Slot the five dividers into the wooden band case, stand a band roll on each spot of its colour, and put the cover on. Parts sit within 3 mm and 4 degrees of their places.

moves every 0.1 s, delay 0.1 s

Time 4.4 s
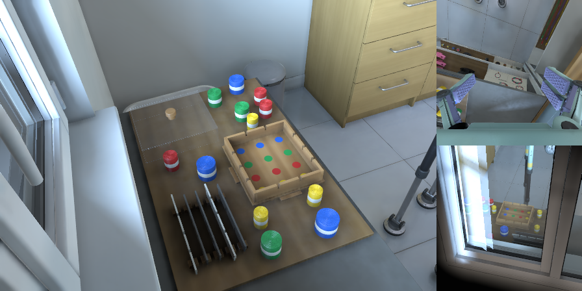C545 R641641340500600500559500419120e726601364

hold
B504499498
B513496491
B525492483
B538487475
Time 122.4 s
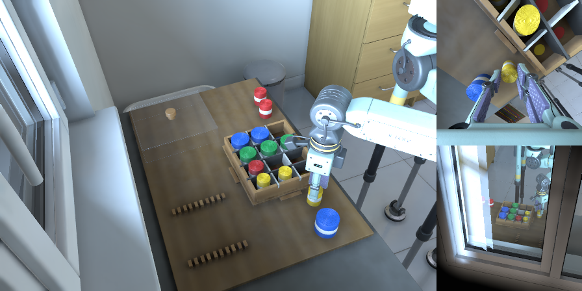C545 R551678386500600500544500590031e633623350

R499468507
R498474520
R497483532
R497493537
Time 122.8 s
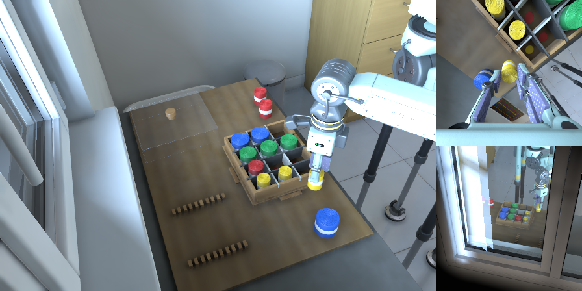C545 R550665390500600500543500590031e631615351

R497500535
R498506525
R499510512
R500508504
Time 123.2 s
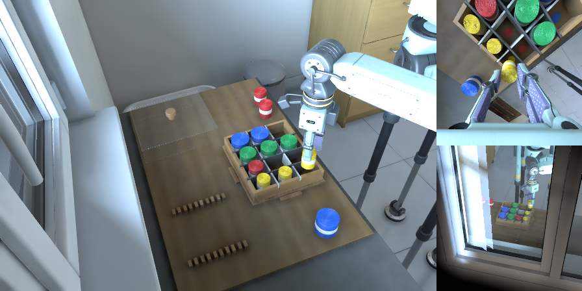C545 R548664404500600499544501590031e621611351

Re498506499
hold
R499499500500501500500
hold
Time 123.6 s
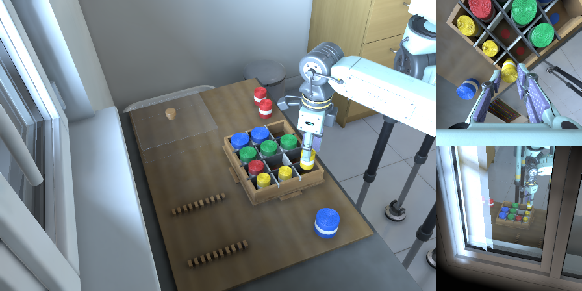C545 R548666405500600500543500590031e620613351

R500500500
R500501500
R500506500
R501512500
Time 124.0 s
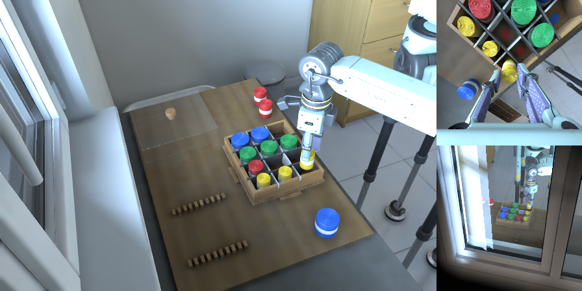C545 R548666405500600500544500590031e620613351

R501516500
R500518500
R500516500
R500513500
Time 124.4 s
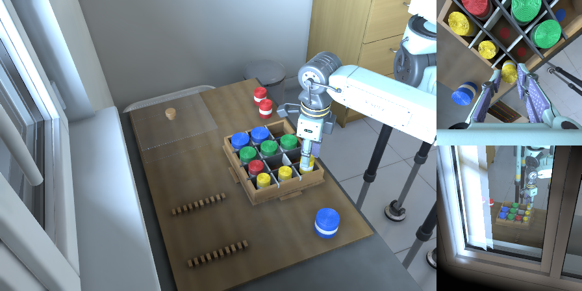C545 R548673405500600500544500590031e620616350

R500509500
R500507500
R500504500
hold
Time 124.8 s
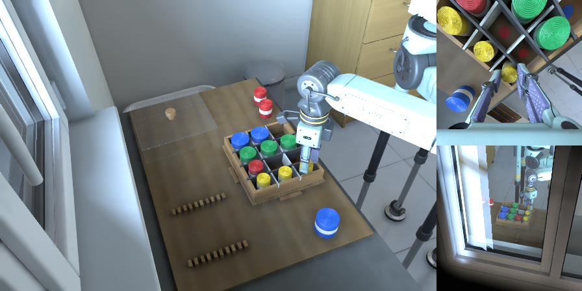C545 R548677405500600500544500590031e620618350

hold
R500501500500500500510
R500501500500500500508
hold
hold
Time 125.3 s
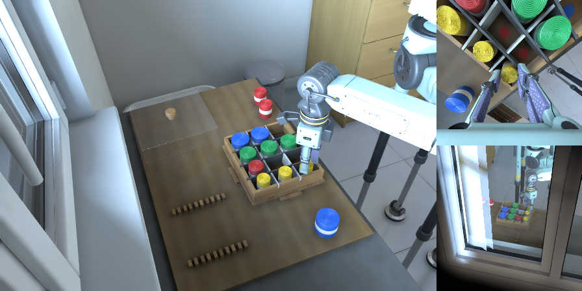C545 R548678405500600500544500590035e620618350

R500494499
R500484498
R501479490500500500527
R503481476
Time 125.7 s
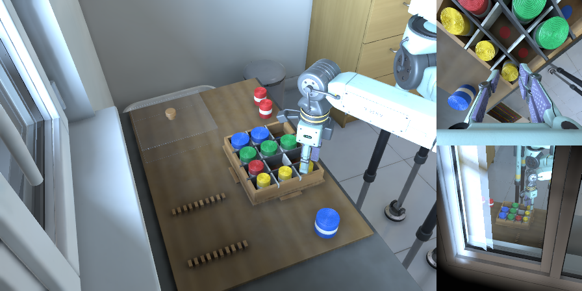C545 R548674405500600500544500590039e620617350

R504488465
R505495458
R505499453
R505500453
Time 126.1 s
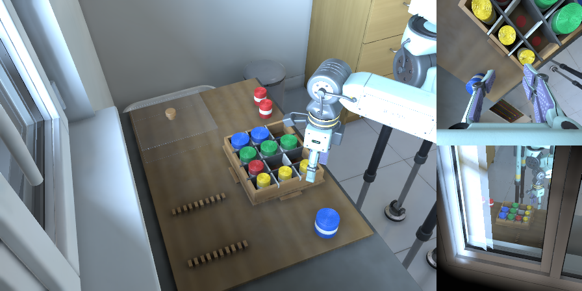C545 R550669391500600500544500590059e631617351

R505500455
R505500458
R504503466
R502507479
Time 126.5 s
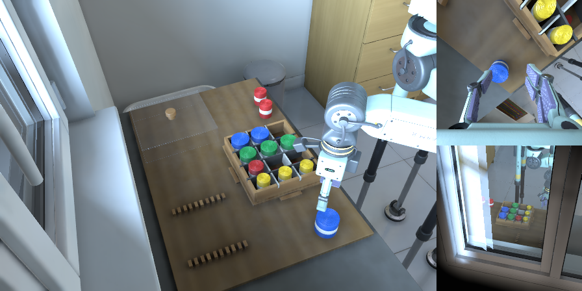C545 R553669372500600501544499590066e640620352

R501507490
R500504496
hold
hold
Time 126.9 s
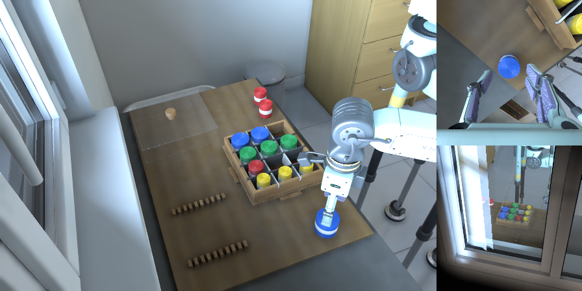C545 R554671366500600500544500590066e642622352

R500509501
R499518501
R499520500
R500517500
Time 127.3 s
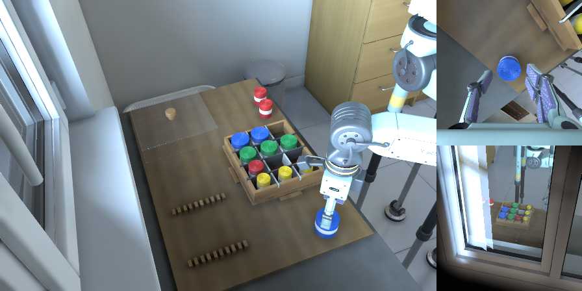C545 R554675366500600500544500590066e642624352

R500509500
hold
R500500500
R500500500500500500474
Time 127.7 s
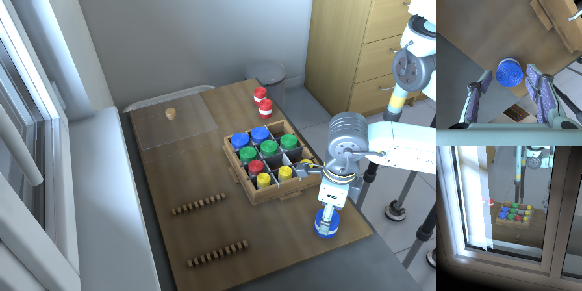C545 R554679366500600500544500590066e642626351

hold
hold
hold
hold
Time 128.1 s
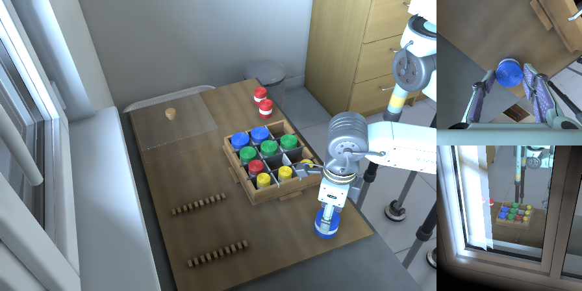C545 R554679366500600500544500590051e642626351

hold
hold
hold
hold
